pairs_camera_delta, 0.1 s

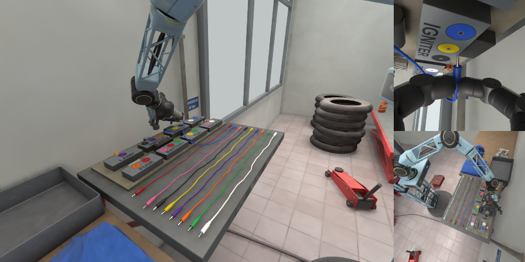R -125 -56 909, 23 32 92, -96 -6 26, 2, tips 0 -16 158, 30 94 177, 0 9 160, -30 93 177. Base. Camera 378, -5 -92 -39

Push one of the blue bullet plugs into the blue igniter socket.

position x=+0 y=+0 z=+0 grip=-2 thumb thumb_x=+0 thumb_y=+5 thumb_z=-3 index index_x=+0 index_y=+1 index_z=+0 middle middle_x=+0 middle_y=-9 middle_z=-5 ring ring_x=+0 ring_y=+0 ring_z=+0 | base forward=+0 left=+0 turn_left=+0.0
